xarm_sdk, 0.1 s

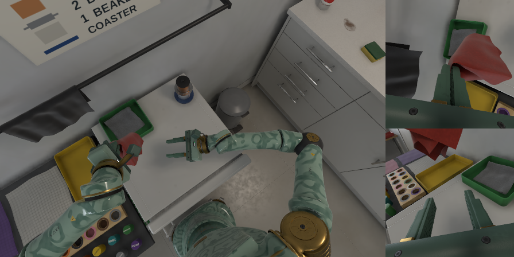R 491 -98 1027, 51 80 -33, 84 -54 0, 44. L 549 39 1201, 65 -18 -73, -75 1 -67, 2. Base. Camera 307 -72 1795, 25 -18 -95, -58 -82 0
right.set_servo_cartesian([490.8, -98.5, 1026.7, -180.0, -71.0, 57.4])
right.set_gripper_position(343)
left.set_servo_cartesian([548.6, 39.1, 1201.0, -137.8, -7.6, -97.3])
left.set_gripper_position(17)
base.move(0.0, 0.0, 0.0)

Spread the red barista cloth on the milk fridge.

right.set_servo_cartesian([490.6, -96.9, 1027.1, -177.4, -71.0, 53.3])
left.set_servo_cartesian([548.5, 39.2, 1201.1, -137.7, -7.5, -97.3])
left.set_gripper_position(31)
base.move(0.0, 0.1, 0.0)
